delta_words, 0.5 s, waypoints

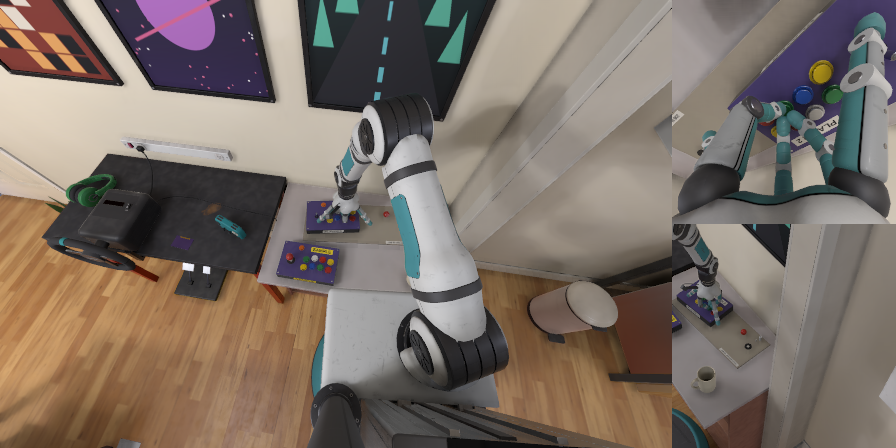R 38 906 542, 0 100 0, 6 0 100, 5, tips 0 -10 145, 101 -33 139, 7 9 145, -7 8 145, -100 -33 140. Camera 970, 0 87 49, 100 0 0

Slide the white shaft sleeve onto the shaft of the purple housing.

R right 50 up 10 away 10 ccw 7 open 11t500493502i509497492m503505502r498505502l490497491
